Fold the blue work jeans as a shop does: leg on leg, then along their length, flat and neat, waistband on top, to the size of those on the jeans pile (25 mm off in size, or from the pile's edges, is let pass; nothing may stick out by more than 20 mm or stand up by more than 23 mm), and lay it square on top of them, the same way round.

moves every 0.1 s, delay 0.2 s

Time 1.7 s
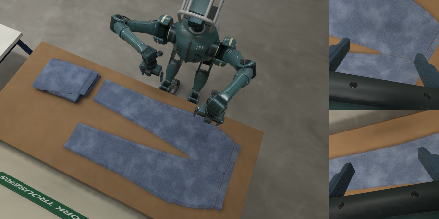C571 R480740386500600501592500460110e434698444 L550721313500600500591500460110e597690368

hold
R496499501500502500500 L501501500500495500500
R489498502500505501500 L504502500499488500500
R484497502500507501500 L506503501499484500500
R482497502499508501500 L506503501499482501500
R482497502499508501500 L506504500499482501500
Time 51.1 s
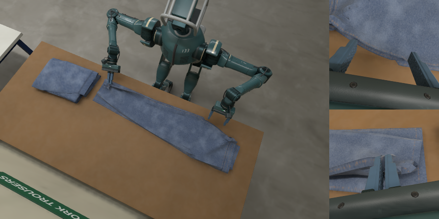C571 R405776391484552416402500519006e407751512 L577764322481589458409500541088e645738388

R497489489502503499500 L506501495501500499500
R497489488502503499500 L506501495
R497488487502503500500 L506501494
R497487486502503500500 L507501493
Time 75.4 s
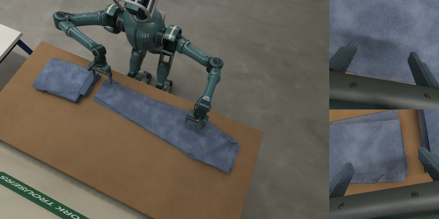C571 R397763392483591463409500541110e348708459 L541770317488596475409500541087e573732400

R511500495 B500488500
R510500495 B500489500
R509500496 B500489500
R509499496 B500490500
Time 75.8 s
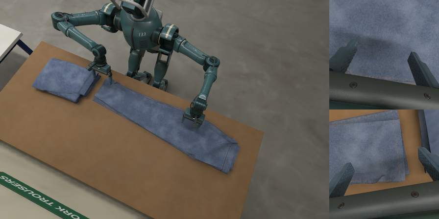C571 R397763391483591463409500541110e346706457 L537770319488596475409499541087e568732402

R508499496 B500491500
R507500496 B500492500
R507501497 B500493500
R506500497 B500493500
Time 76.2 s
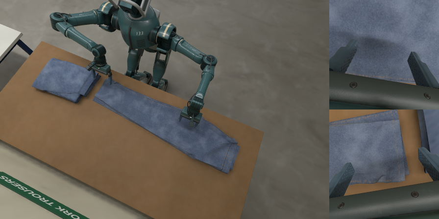C571 R396763392483591463409500541110e345706456 L533770320488596475409499541087e564732404

R505500497 B500494500
R505500498 B500495500
R504500499 B500496500
R503500499 B500496500
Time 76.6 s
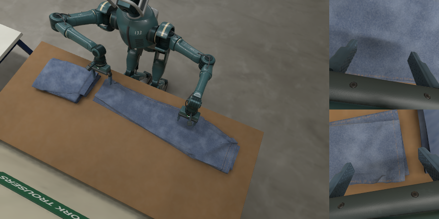C571 R396763391483591463409500541110e344706455 L530770321488596475409499541087e561732405

R502500499 B500497500
R502500499
B500499500
hold
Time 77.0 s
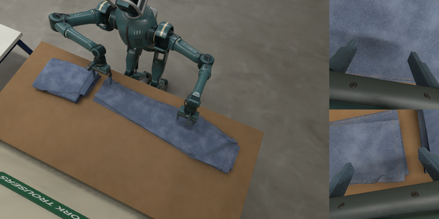C571 R396763392483591463409500541110e344706454 L529770322488596475409499541087e560732405

hold
hold
hold
R500501501501492500493 L489499503
R501501502503484499487 L478499505501500499500
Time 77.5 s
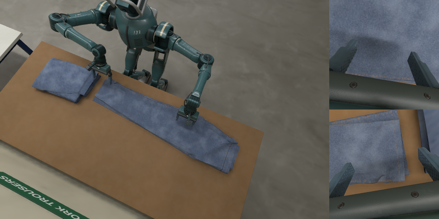C571 R396763392483591463409500541110e344706454 L529770322488596475409499541087e560732406

R501502503504481499500 L471499506502500499500
R501502503504481500489 L472499506502500499497
R502502503504481500500 L473499506502500499500
R501502504504481500493 L473499506502500499500
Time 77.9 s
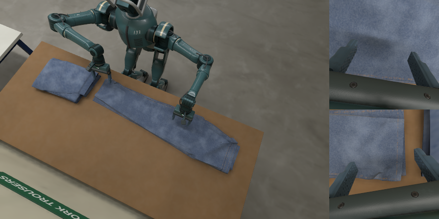C571 R397764392491593464403500524097e341708456 L521770324489597476409500541087e558732404

R501502504504481500500 L472499507
R501502503503481501494 L473499507502500499500
R501502503503480501500 L473499507
R500502503504480501493 L473499506502500499497
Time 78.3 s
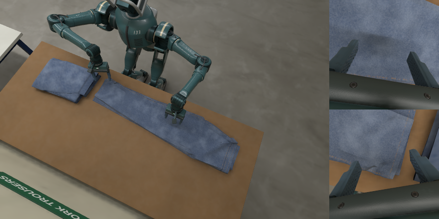C571 R397764394500595468400499496084e338711458 L510770326490597479409500541084e555730400

R500502504504481501500 L473499507
R500502504503481502494 L473499507502500500500
R500502504503481502500 L474500507502500499500e488493492
R500502504503481502493 L473500507
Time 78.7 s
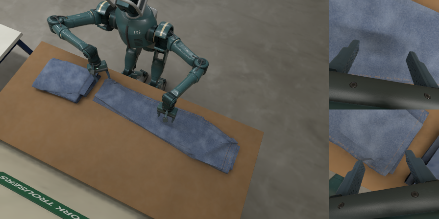C571 R398765395507596474405499468070e336714458 L498769329492598481409500541081e550729396

R500502504503481503500 L473499508501500499500
R500502504503481503500 L473500508502500500497
R500502503503481503500 L474500508502500500500
R499502503503481503500 L474500508502500499496
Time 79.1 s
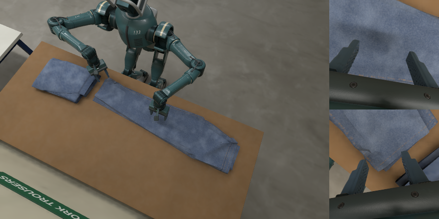C571 R398766397511597480418498443057e336716458 L487769332493598483409500541081e545727393

R499501504502480503500 L474500508502501499500
R499501504502480503500 L474500508
R499502504502481503500 L474499509501500499500
R499502503502481504500e503498497 L474499510502500499500
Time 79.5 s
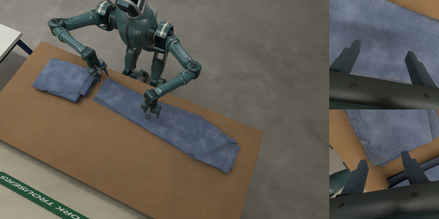C571 R397766398511599487438497422057e336718457 L476769335494599486409500541077e538726389

R499502503501481504500 L474500510
R499501503501481504500 L474500509502500500497
R499501503501481504500 L474500510502500499500e480493494
R499502503501481504500 L475500510502500499497
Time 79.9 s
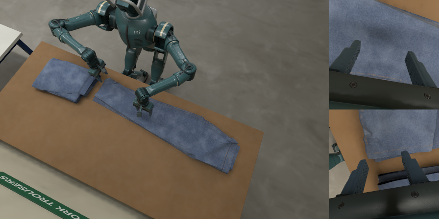C571 R397767400509599492462496408057e337718455 L465769339495599489409500541077e531724385

R499502503500481503500 L475500510
R499502503500481503500 L475500510501500499500
R498501503500481504500 L474500511502500499500
R499501503499480504500 L475500512502500499497
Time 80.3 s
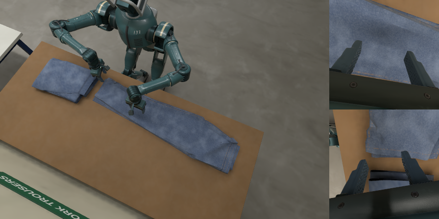C571 R396768401506600495490496401057e338718454 L454769343496600491409500541074e523722383

R499501503499480504500 L476500512
R499502502499481504500 L475500512501500499500
R499502502499481503500 L475501512
R499501502499481503500 L475501512501500499500
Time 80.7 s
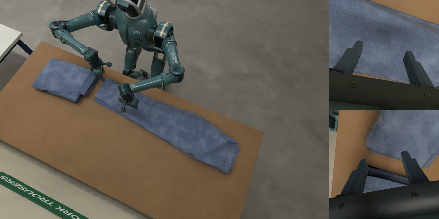C571 R396768402501600495519495402057e338719454 L443769348497600493409500541071e514721381

R499501502498481503500 L476501512501500499500
R499501502498481503500 L475501512501500499497
R499502502498481503500 L476502512501500499500
R499501502497481503500 L475502512501500499500
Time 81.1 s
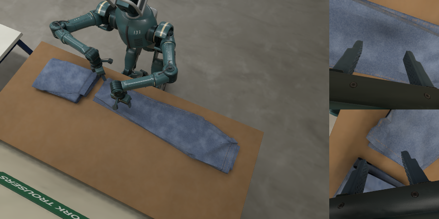C571 R395769403498600493545494411057e338720454 L433770353499600495409501541071e504721380

R499501502497481503500e498498504 L476503512501500499500
R499501502497481503500 L475503512501500498497
R499501501497481502500 L476503511
R500502502497481502500 L475504512501500499500
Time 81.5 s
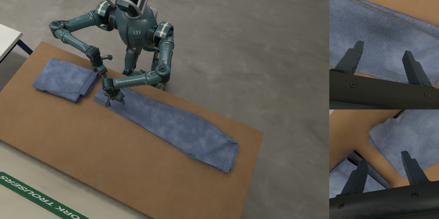C571 R395770404497599488569494428057e336720455 L422771358501600496409502541068e494721380

R500502502497481502500 L476504512501500499500
R500502501497482502500 L476504512501500499500
R500503500498489501500 L475504512501500499500
R500506500 L475505513501500499496
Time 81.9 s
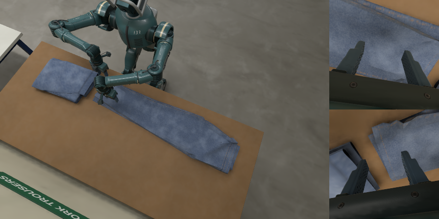C571 R395770405498599483586493450057e335721457 L412772363503600498409504541065e483721382

R500507499 L476505513501500499500
R499507499 L476505512501500499496
R499507499 L476505512501500498500
R499507499 L476505513
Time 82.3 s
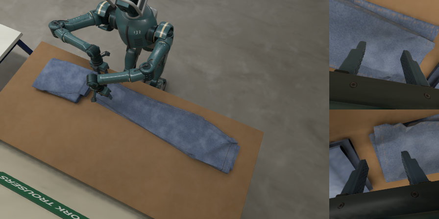C571 R395772405499598481591493459057e334723458 L401774368505600500409505541061e472723385

R500507499 L475505513500500499500
R500507499 L476505513501500499500
R500508499 L476505513501500499500
R499507499500499500500 L477505512501500499497
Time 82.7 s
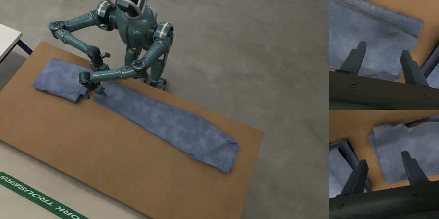C571 R394775404499598481591493458057e334724458 L391776373507600501409506541059e460724391

L486503507
R500501500 L495501503
hold
hold
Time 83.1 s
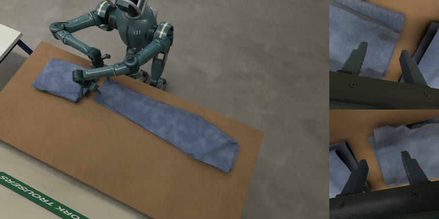C571 R394778404499598481591493459057e333726458 L382778378509600502409507541056e450727398

hold
L500500499
hold
hold
hold
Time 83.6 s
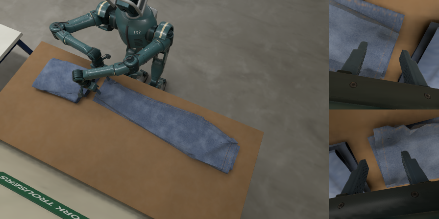C571 R394778404499598481591493459057e333726458 L382778377508600502409507541056e450726398

hold
hold
L500501501
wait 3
R500510500 L500510500
R500520500 L500521500
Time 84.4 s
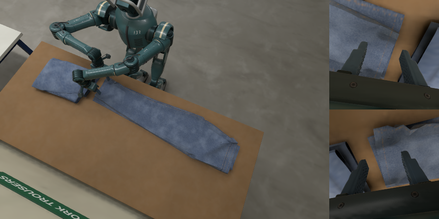C571 R394778404499598481591493459057e333726458 L382778378508600502409507541056e450727398

R499524500 L500526499
R499521500 L500523499
R500517500 L500519500
R500514500 L499516500
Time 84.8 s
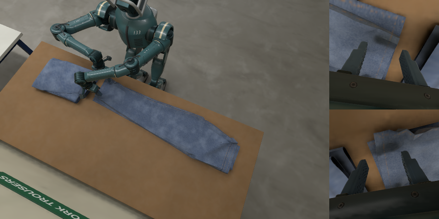C571 R394784404499598481591493459057e333729457 L382785378509600502409507541056e450730397

R500511500 L500512499
R500508500 L500509500
R500506500 L500506500
R500504500 L500504500
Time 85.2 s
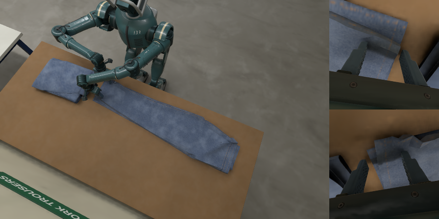C571 R394791404499598481591493459057e333732457 L382792378509600502409507541056e450734397

L500502500
hold
hold
R500502500 L500501500
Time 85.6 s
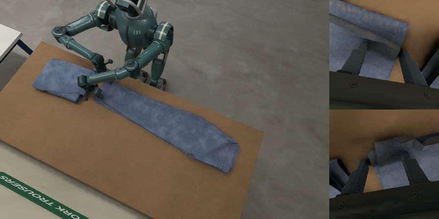C571 R394792404499598481591493459057e333733457 L382794378508600502409507541056e450735397

R500503500 L500502500
hold
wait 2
R501502500500500499495 L501502499500500499496
R502502499500500499490 L502502499500500499492
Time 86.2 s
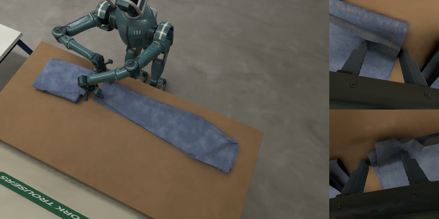C571 R394793404499598481591493459057e333733457 L382794378509600502409507541056e450735397

R503502499500500499500 L502502499
R503502498500500499493 L502502499499500499492
R503502498 L503502498
R502502499500500499496e501498499 L502502499500500499495
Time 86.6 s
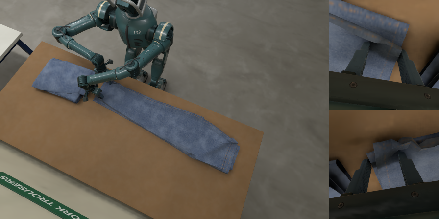C571 R395793403500598481591492459048e333733457 L383794377509600502409508541049e450735397

R503502499499500498500 L502502498500500499500
R502502499499500499494 L502502499500500499494
R503502498500500499500 L503502498499500499500
R503502498500500499494 L503502498500500499495
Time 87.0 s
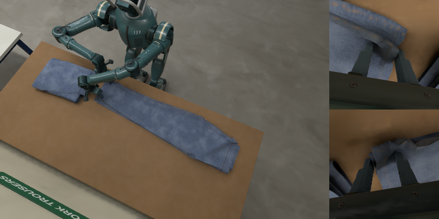C571 R396792403501598480591490459038e333733456 L384794377511599501409510541038e450735397

R503502498 L503502498500500499500
R502502499500500498496 L503502498500500499494
R503502499 L503502498499500499500
R503502499500500499494 L503502498499500499495
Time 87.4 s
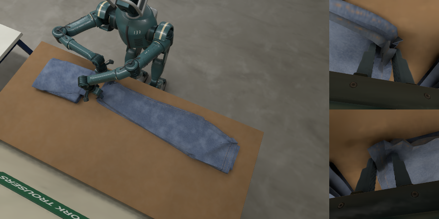C571 R397792402503598479591489459027e333733456 L385794376513599500410511541028e450735397

R503502499499500499500 L503502498
R503502499499500499495 L503502498500500499494
R503502499500500499500 L503502498500500498500
R503503499500500499494 L503502498499500498495
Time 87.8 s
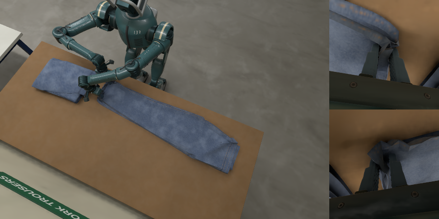C571 R398792402505598478590487459019e333734456 L386794376514599499410513541019e451734396

R503503499500500498500 L503502498
R503503500 L503502498
hold
L501502499500500499496
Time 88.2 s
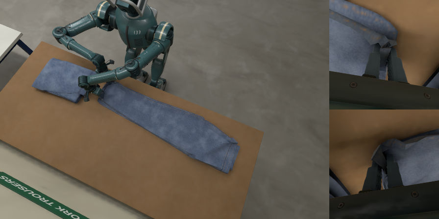C571 R399792401506597477590485460011e333734456 L387794376516599498410515541013e451734396

R501504500501500500495 L500502499500500499490
R501504500501500500495
L501503499500500500494
L501503499500500500494
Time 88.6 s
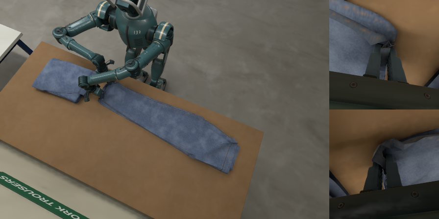C571 R399792401507597477590484460008e334734456 L387794375517599498410516541012e451734396

L500502499500500500494
L500502499
hold
hold
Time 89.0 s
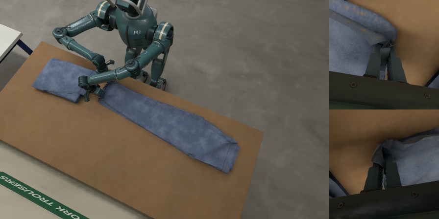C571 R399792401506597477590484459008e334734456 L387794375517599498410516541012e451734396

hold
R500500501 L500498499500500501500
R500495501502500501500 L501493499501500502500
R501490501502500503500 L501488499502499503500
R502485500502500504500 L502484499502500504500
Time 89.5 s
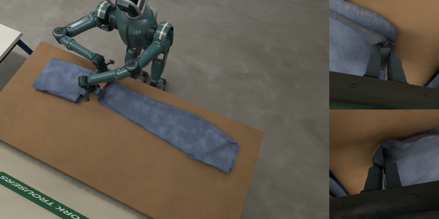C571 R399791401506597478590485459008e334734456 L387793375516599499410515541012e451734396

R503480499503500505500 L503480499502500505500
R504477498503500506500 L503477498503500507500
R505475498504500508500 L505475498504500508500
R506473497504501509500 L506473497504500508500
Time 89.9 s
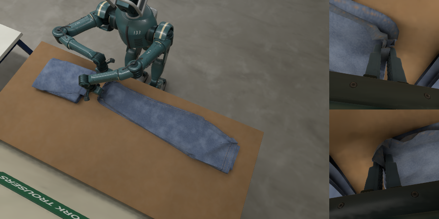C571 R400785401500598481591492459007e336730453 L388786375510600502409508541012e455730393

R507472496504501509500 L507473497504500508500
R508473496504500508500 L508473497504500509500
R509474496504500508500 L509475496504500509500
R510476496504500509500 L510477496504500508500e522491491
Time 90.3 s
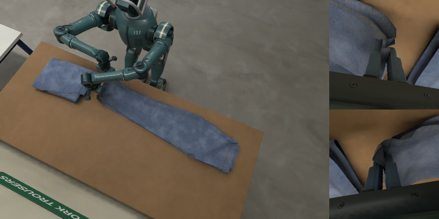C571 R403773400488598486591506458007e344721447 L391775374497600507409495541012e464726388

R509479496504500508500 L509480496504500507500e521492493
R508483496503500507500 L508483496503500507500
R505491497502500504500 L505490498502500504500
R502497499
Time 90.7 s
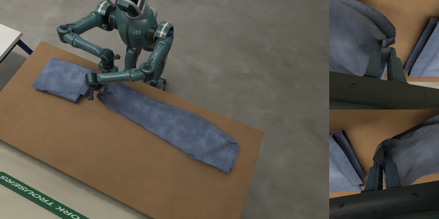C571 R407764398476597492590518459007e354714441 L395765372486598512410482540012e474722384

hold
hold
hold
hold
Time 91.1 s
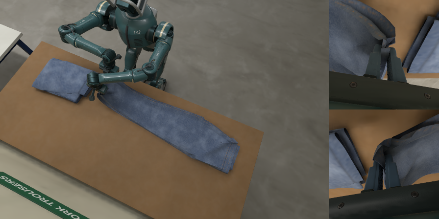C571 R408762397474596493589521460007e357712440 L396764371483598513411479540012e477722383

L500500500 B500503500
B500507500
B500510500
B500513500
B500516500
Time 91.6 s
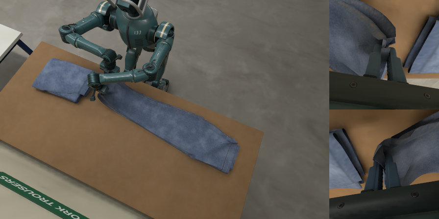C571 R409762397474596492589521460007e358712439 L397764371484598513411479540012e478722383

B500520500
B500523500
B500526500
B500528500
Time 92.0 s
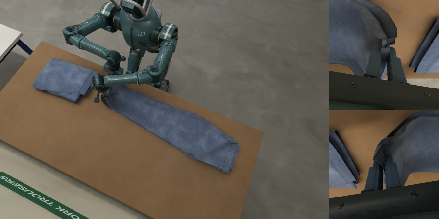C571 R416762394474596493589521460007e364712437 L404764368483598513411479540012e484722380

B500530501
B500532501
B500534500
B500536500
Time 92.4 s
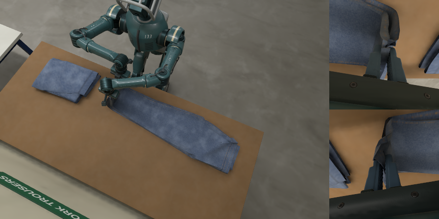C571 R427762389474596492589521460007e375712432 L415764363483598513411479540012e495722376

B500538500
B500539500
B500540500
B500540500
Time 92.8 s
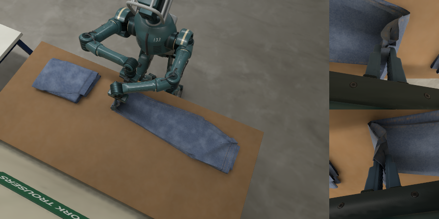C571 R441762383474596492589521460007e389712426 L429764357483598513411479540012e508722370

B500541500
B500541501
B500540501
B500539500
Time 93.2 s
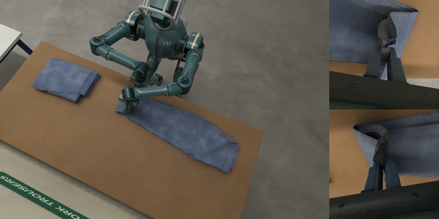C571 R457762376474596492589521460007e404712419 L445764350483598513411479540012e524722363

B500539500
B500538500
B500536500
B500534500
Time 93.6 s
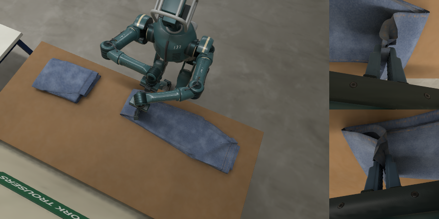C571 R472762369474596492589521460007e420712412 L460764343483598513411479540012e539722356

B500533500
B500531501
B500528500
B500525500
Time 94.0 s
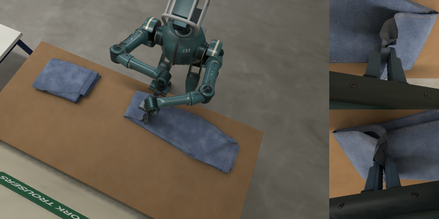C571 R485762363474596492589521460007e433712406 L474764337483598513411479540012e553722350

B500522500
B500519500
B500516500
B500513500
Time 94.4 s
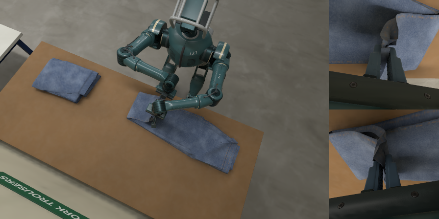C571 R495762359474596492589521460007e443712402 L483764333483598513411479540012e563722346

B500510500
B500507500
hold
hold
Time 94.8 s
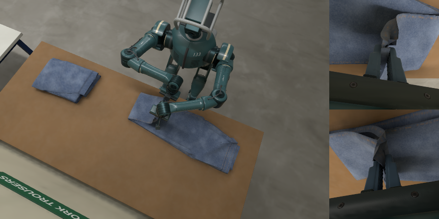C571 R500762357474596493589521460007e449712399 L488764331483598513411479540012e568722343

hold
R504505496501500503500e510494496 L504505496501500503500
R509510492503500505500e521490492 L509510491502501506500
R512514490504500507500 L512515488504501508500
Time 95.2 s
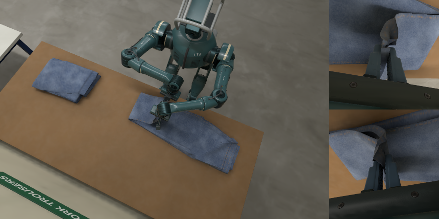C571 R500762357474596493589521460007e449712399 L488764331483598513411479540012e569722343

R511516490504500508500 L511517489504500508500
R511518491504500509500e531501486 L511518490504500508500
R511519491504500509500e534498488 L512519490504500508500
R511520490503500509500e533503489 L511520490504500509500
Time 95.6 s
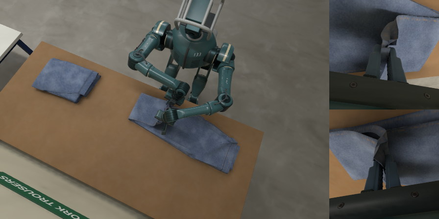C571 R505769353464593498586533461007e459711394 L493770326473594518414468539012e578727340

R509521491503500508500e530511488 L509521491504500509500
R507520492503500508500e526514489 L507521492504500508500
R506519493503500507500e524514491 L506519492503500506500
R505518493503500506500 L505517493503500505500
